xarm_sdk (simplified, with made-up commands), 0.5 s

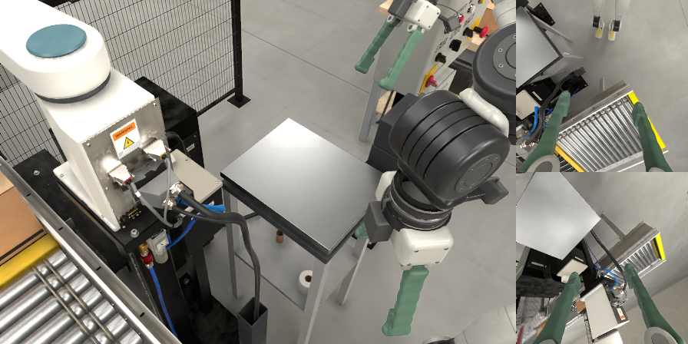R 385 -444 1348, 47 32 -82, -19 95 26, 90. L 512 28 1374, 0 0 -100, 0 100 0, 124. Camera 702 272 1887, -6 -65 -76, -100 9 1
right.set_servo_cartesian([384.8, -444.4, 1348.5, 162.2, 30.5, -177.7])
right.set_gripper_position(615)
left.set_servo_cartesian([512.1, 27.6, 1374.1, -180.0, 0.0, 180.0])
left.set_gripper_position(850)

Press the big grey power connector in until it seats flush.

right.set_servo_cartesian([398.5, -443.5, 1337.7, 161.1, 37.4, -178.3])
right.set_gripper_position(512)
left.set_servo_cartesian([511.9, 28.4, 1373.7, -180.0, 0.0, 180.0])
